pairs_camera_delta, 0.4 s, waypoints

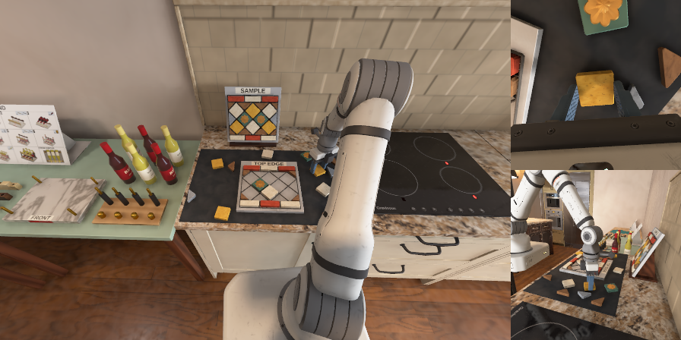R 279 -7 896, 0 66 75, 90 -33 29, 49. Base. Camera 1603, 0 -66 -75

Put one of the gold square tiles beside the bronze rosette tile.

position x=-47 y=-17 z=-36 rotation rx=+0.4 ry=+10.3 rz=+11.6 grip=-10
